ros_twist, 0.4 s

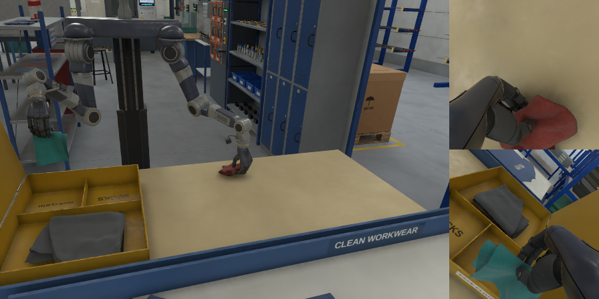R 344 -347 282, 5 1 -100, 99 14 5, 6, tips 14 39 123, 21 60 125, 4 61 125, -13 56 122, -28 57 109. L 357 473 32, -48 -26 -84, -74 -40 54, 11, tips 16 -35 124, 21 -61 126, 4 -61 125, -13 -57 122, -28 -58 109. Base. Camera 1746 -30 809, -87 28 -41, 29 96 4

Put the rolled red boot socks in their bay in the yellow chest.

right_twist: {linear: {x: 0.000, y: 0.000, z: 0.000}, angular: {x: 0.00, y: 0.00, z: 0.00}}
right_gripper: {position: 0.000}
right_thumb: {thumb_x: 0.000, thumb_y: 0.000, thumb_z: 0.000}
right_index: {index_x: 0.000, index_y: 0.000, index_z: 0.000}
right_middle: {middle_x: 0.000, middle_y: 0.000, middle_z: 0.000}
right_ring: {ring_x: 0.000, ring_y: 0.000, ring_z: 0.000}
right_little: {little_x: 0.000, little_y: 0.000, little_z: 0.000}
left_twist: {linear: {x: -0.009, y: -0.005, z: 0.019}, angular: {x: 0.08, y: -0.15, z: 0.00}}
left_gripper: {position: 0.000}
left_thumb: {thumb_x: 0.000, thumb_y: 0.000, thumb_z: 0.000}
left_index: {index_x: 0.000, index_y: 0.000, index_z: 0.000}
left_middle: {middle_x: 0.000, middle_y: 0.000, middle_z: 0.000}
left_ring: {ring_x: 0.000, ring_y: 0.000, ring_z: 0.000}
left_little: {little_x: 0.000, little_y: 0.000, little_z: 0.000}
cmd_vel: {linear: {x: 0.000, y: 0.000}, angular: {z: 0.000}}
